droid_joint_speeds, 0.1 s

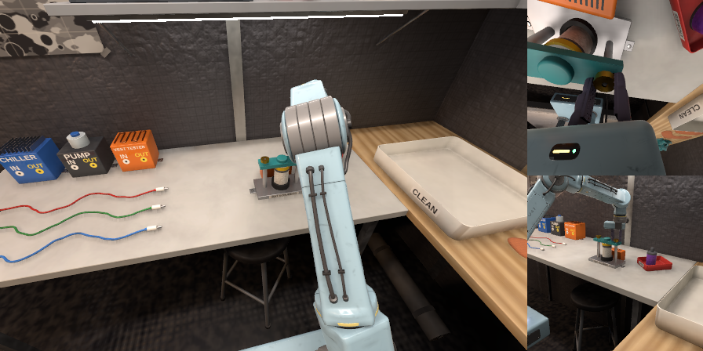R joints -7 38 -30 74 -6 86 107, 635 -103 984, 1 1 -100, 41 -91 0, 27. Torso joints 427. Base. Head -12 40. Camera 23 167 1425, 75 -16 -64, -21 -98 0

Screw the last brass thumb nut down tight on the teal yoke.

[-0.13, 0.01, -0.24, 0.07, 0.14, 0.02, 0.73, 1.00, 0.000, 0.000, 0.000, 0.00, 0.00, 0.00]
